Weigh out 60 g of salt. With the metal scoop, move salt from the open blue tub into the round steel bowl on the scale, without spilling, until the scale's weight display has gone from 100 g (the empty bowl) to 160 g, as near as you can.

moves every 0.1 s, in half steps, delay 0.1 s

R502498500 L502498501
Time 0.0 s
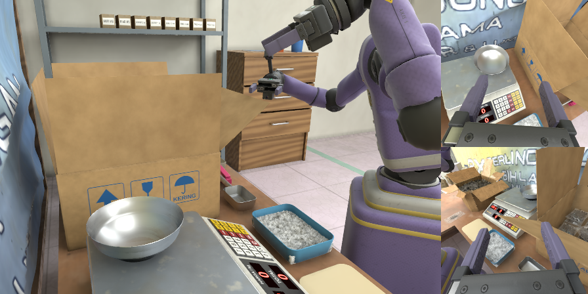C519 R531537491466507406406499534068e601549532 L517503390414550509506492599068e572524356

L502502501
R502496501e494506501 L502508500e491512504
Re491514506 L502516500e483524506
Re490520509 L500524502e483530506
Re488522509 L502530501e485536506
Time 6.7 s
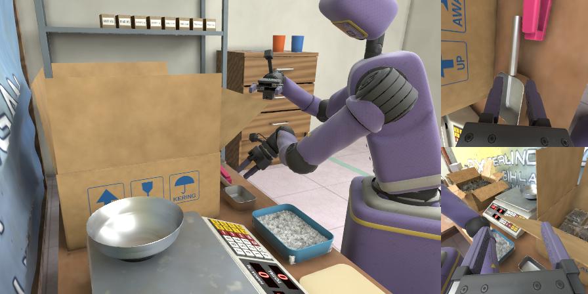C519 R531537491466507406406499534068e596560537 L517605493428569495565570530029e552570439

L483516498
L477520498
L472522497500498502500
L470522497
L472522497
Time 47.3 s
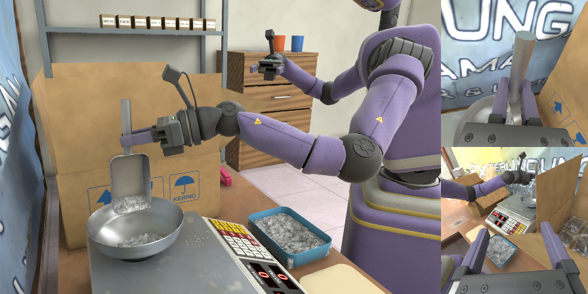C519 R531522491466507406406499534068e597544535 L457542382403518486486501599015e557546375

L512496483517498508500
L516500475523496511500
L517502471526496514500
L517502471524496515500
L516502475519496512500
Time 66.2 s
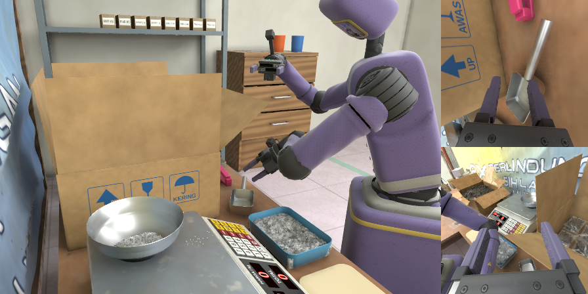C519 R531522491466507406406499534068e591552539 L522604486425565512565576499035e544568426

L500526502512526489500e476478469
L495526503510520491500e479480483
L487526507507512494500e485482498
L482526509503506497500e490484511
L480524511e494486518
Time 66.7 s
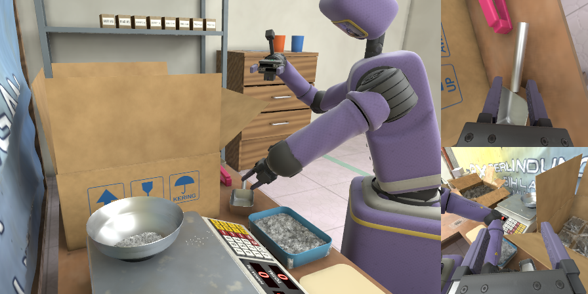C519 R531522491466507406406499534068e591552539 L521612487436569533571570492031e537563420

L482518509e498494517
L489512505
L494504501
hold
hold
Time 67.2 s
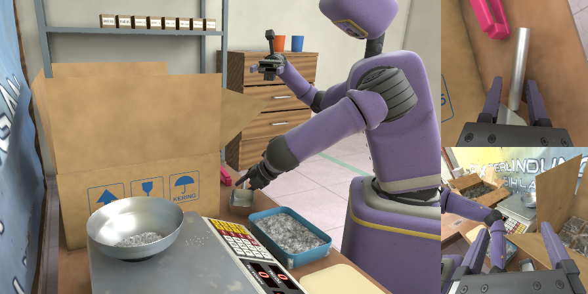C519 R531522491466507406406499534068e591552539 L517617489436569534571570491031e537561423

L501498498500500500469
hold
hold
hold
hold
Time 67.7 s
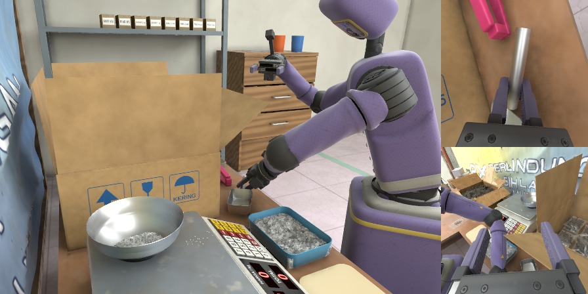C519 R531522491466507406406499534068e591552539 L517617489437569534571569491015e537561423

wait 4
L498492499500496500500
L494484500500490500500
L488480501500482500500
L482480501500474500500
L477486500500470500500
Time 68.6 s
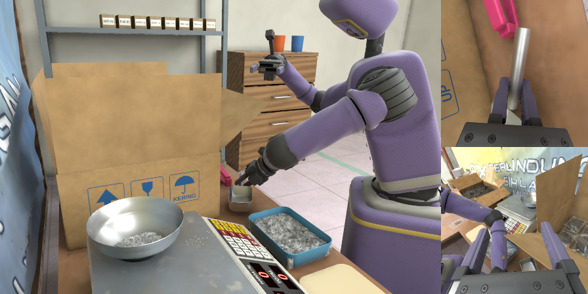C519 R531522491466507406406499534068e591552539 L514614489434570527572569499015e537560424

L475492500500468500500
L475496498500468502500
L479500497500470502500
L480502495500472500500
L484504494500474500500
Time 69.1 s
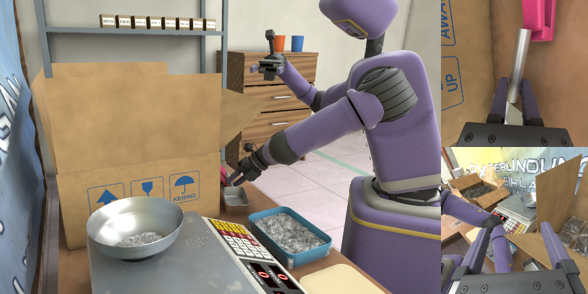C519 R531522491466507406406499534068e591552539 L507613489428570504569569522017e541561434

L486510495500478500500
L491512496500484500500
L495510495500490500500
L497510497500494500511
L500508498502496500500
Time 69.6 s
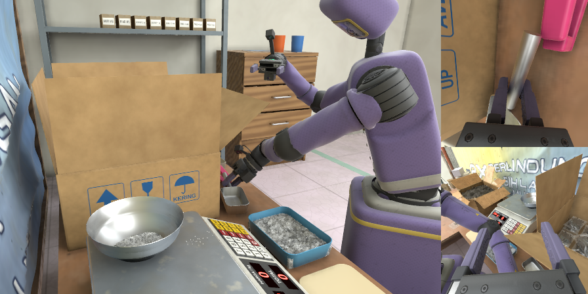C519 R531521491466507406406499534068e591552539 L504615489428569494565570530017e544561439

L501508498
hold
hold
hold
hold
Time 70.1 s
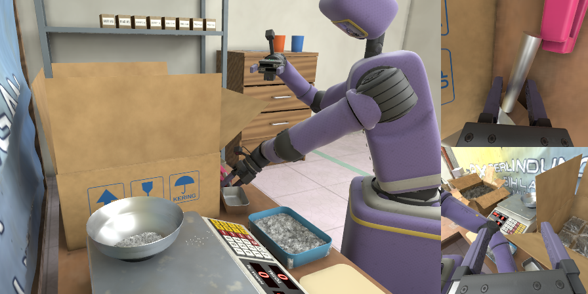C519 R531522491466507406406499534068e591552539 L504617489428569494564570532030e544562440

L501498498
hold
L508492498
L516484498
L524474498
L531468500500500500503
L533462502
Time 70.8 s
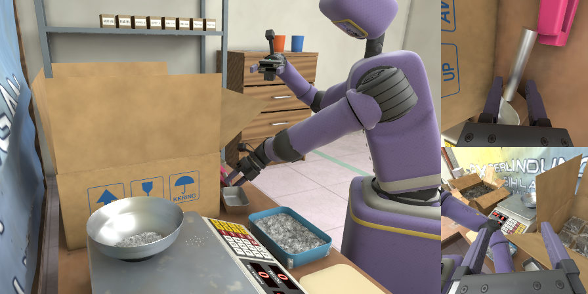C519 R531522491466507406406499534068e591552539 L508613489428569494564569532030e543561439

L535456501500500500511
L533450500
L531448500500500500504
L525458500
L516470500
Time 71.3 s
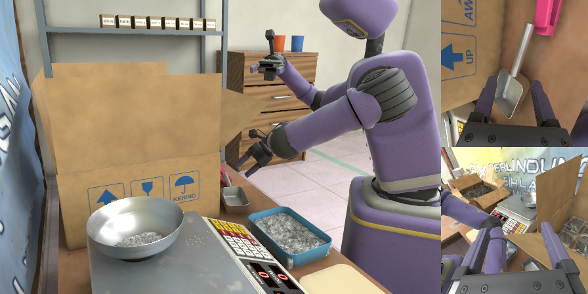C519 R531522491466507406406499534068e591552539 L517599490428570494565569532045e541559438

L508484500
hold
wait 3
L501496498
hold
L501498496
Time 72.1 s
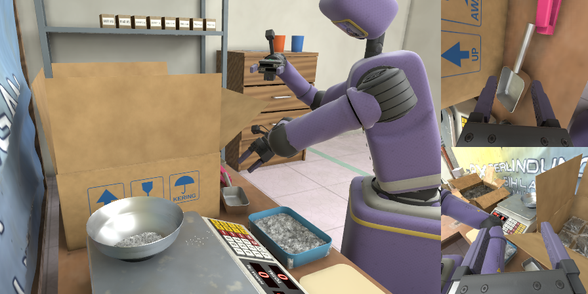C519 R531522491466507406406499534068e591552539 L518598490428570494565569532045e541558438

hold
hold
hold
hold
hold
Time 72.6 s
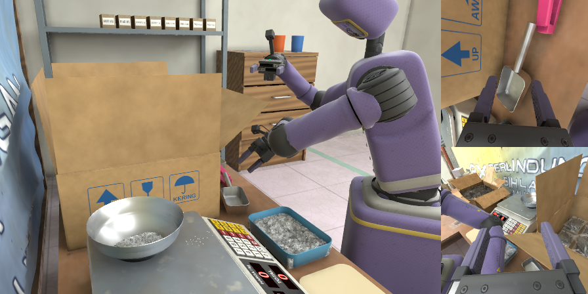C519 R531522491466507406406499534068e591552539 L518598490428570494565569532045e540558438

hold
hold
hold
hold
hold
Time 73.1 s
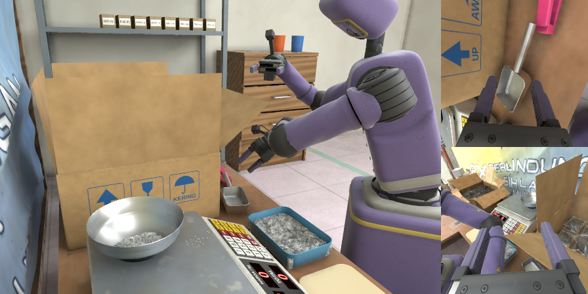C519 R531522491466507406406499534068e591552539 L518598490428570494565569532045e540558438

done
